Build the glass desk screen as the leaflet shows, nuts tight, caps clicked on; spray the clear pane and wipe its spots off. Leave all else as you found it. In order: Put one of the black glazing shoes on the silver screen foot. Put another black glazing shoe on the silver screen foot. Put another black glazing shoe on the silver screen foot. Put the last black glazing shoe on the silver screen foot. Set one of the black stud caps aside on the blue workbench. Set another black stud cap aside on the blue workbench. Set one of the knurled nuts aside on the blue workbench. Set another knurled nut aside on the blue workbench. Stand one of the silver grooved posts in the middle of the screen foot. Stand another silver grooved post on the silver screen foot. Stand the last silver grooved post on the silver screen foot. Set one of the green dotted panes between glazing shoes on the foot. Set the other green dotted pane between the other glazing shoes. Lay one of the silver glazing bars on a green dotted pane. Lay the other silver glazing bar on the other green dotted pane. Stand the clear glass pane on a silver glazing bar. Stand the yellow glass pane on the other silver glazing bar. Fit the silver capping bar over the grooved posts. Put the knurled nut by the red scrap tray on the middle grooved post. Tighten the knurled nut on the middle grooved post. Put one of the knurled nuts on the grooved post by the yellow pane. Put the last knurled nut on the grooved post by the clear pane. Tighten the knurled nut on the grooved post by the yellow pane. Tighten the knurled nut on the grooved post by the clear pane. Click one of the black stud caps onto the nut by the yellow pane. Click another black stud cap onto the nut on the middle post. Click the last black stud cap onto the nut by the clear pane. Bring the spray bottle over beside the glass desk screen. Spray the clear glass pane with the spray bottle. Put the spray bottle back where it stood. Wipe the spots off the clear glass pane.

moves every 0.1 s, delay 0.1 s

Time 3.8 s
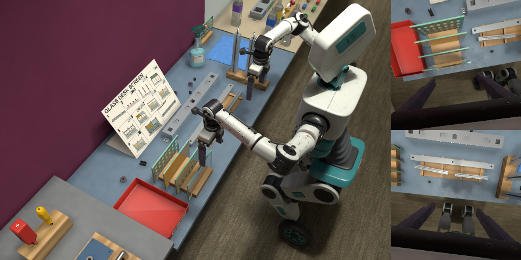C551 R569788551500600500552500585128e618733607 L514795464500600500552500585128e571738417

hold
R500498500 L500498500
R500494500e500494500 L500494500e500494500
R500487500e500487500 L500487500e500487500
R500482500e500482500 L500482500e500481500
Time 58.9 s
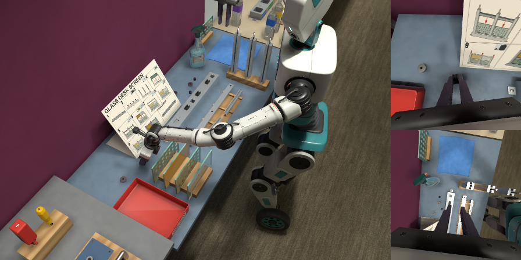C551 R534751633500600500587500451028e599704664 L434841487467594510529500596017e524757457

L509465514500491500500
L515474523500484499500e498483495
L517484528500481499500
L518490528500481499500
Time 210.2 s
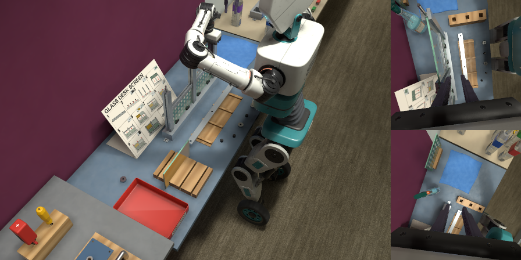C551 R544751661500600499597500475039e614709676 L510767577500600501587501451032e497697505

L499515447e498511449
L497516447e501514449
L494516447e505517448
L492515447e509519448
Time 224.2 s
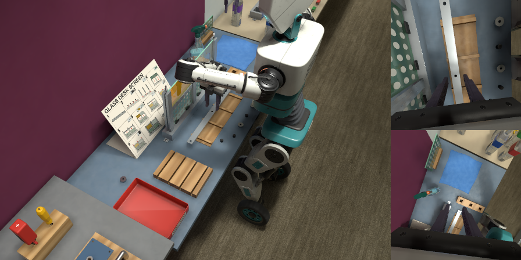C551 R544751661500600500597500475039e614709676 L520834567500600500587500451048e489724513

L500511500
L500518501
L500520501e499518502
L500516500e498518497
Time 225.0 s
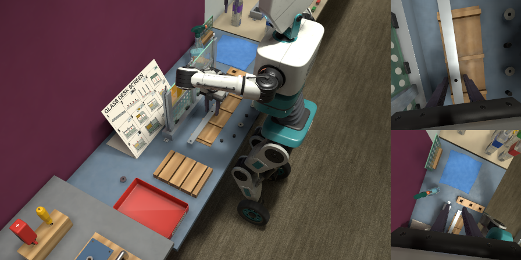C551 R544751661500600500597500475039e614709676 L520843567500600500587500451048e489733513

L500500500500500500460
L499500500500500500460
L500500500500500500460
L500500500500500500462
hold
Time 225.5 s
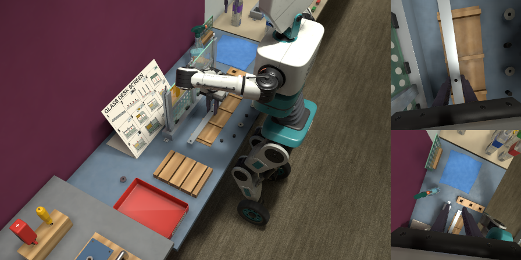C551 R544751661500600500597500475039e614709676 L520843567500600500587500451030e489733513

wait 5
L500493500
L500485500
L500471501
L500459501
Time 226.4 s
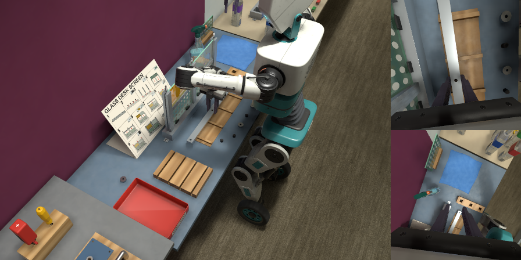C551 R544751661500600500597500475039e614709676 L520837567500600500587500451030e489730512

L500450501
L500447500e502467485
L499446501e504467486
L497446502e506469487
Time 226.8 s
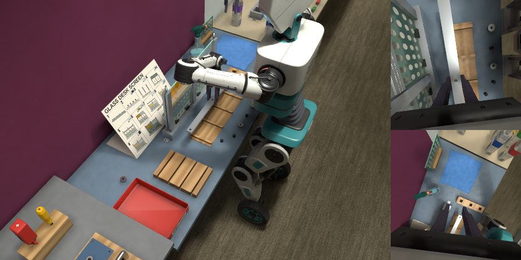C551 R544751661500600500597500475039e614709676 L520818567500600500587500451030e489720507

L494446504e506473487
L491446506e507476488
L487448508e507478490
L484449509e507481493
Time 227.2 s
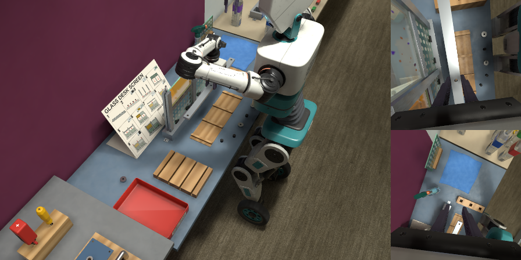C551 R544751661500600500597500475039e614709676 L516792569500600500587500451030e493705501

L481450511e507483496
L479452512e507484500
L477454513e507486504
L475454514e507487507
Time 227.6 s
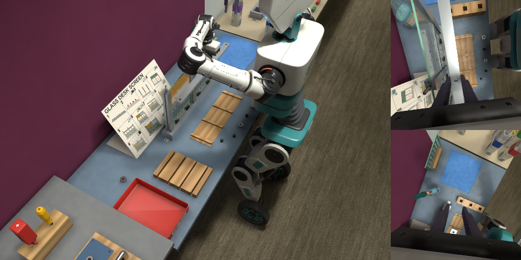C551 R544751661500600500597500475039e614709676 L507771574500600499587499451030e496699501

L474455515e507488510
L475458515e507488513
L478476512e504495512
L483496509e500501509
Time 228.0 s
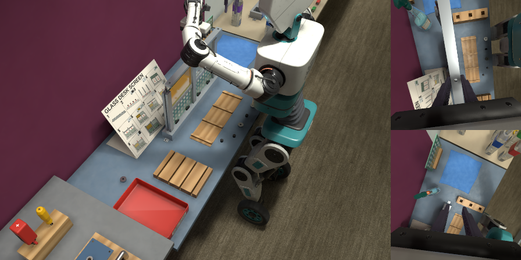C551 R544751661500600500597500475039e614708676 L497755580501600500587499451030e498695505

L490509505e498505505
L497511502e498504501
L500507500
L500501500
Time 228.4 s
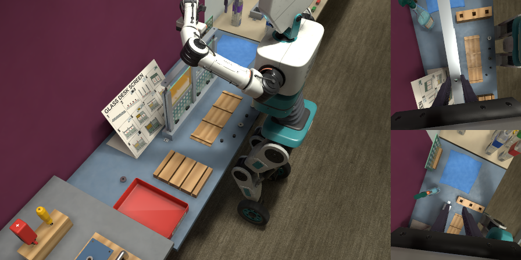C551 R544751661500600500597500475039e614709676 L494759582500600500587500451030e497696507

hold
hold
L500500500
L501501500
L501503500
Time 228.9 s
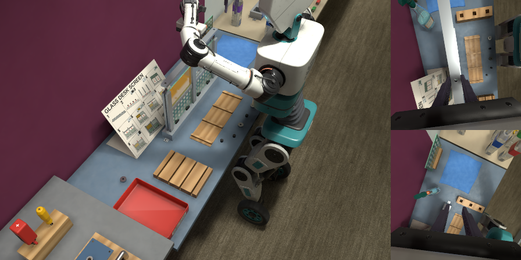C551 R544751661500600500597500475039e614709676 L493760582500600500587500451030e497697507

L500503500
L500504500
L500504500
L500504500
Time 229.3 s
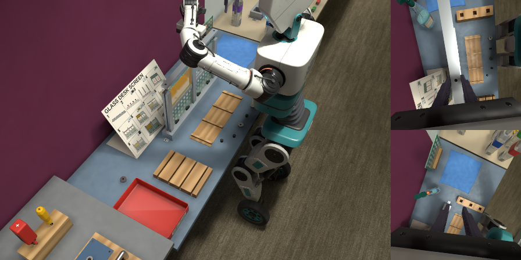C551 R544751661500600500597500475039e614709676 L493762582500600500587500451030e497698507

L500503499
L501503499
L500503500
L500503500
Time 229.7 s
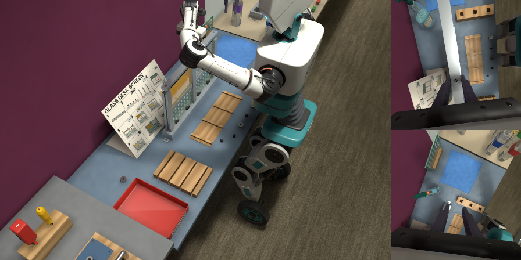C551 R544751661500600500597500475039e614709676 L494764582500600500587500451030e496699507

L500502500
hold
L500499500
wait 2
L501499500
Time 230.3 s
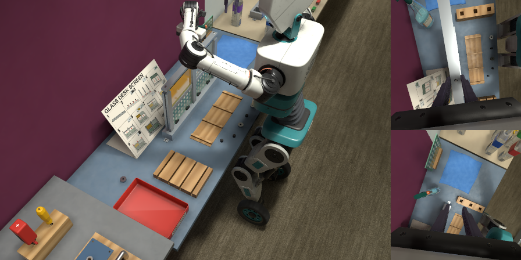C551 R544751661500600500597500475039e614709676 L493765582500600500587500451030e496699507

L501500500
L501501500501499500500
L500502500
L500503500500500500500
L501504500
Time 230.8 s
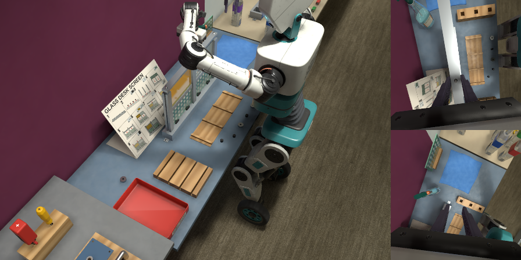C551 R544751661500600500597500475039e614709676 L493766582500600501587500451030e495700506

L501504500
L500506500
L500499500
hold
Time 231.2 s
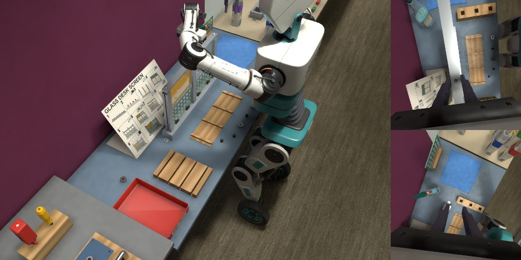C551 R545751661500600500597500475039e614709676 L493767582499600500587501451030e495700507

hold
hold
hold
hold
hold
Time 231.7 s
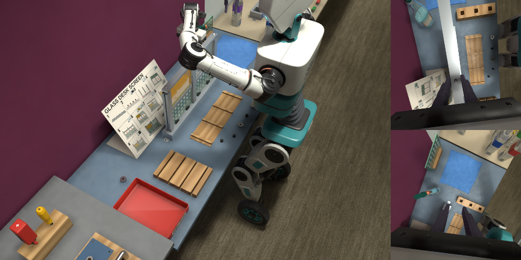C551 R544751661500600500597500475039e614709676 L493767582500600500587500451030e495700507

L499500501
L498501502
L498501502
hold
L501500499
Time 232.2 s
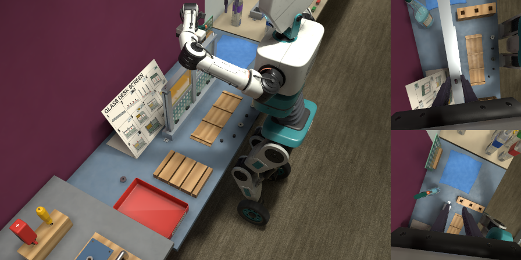C551 R544751661500600500597500475039e614709676 L493768583500600500587500451030e495701507

L502500498
L503500498
L503500499
L504500499
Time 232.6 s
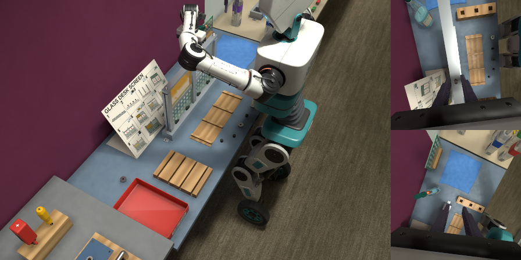C551 R544751661500600500597500475039e614709676 L494769582500600500587500451030e495701506

L503500498
hold
L500500500
L499501501
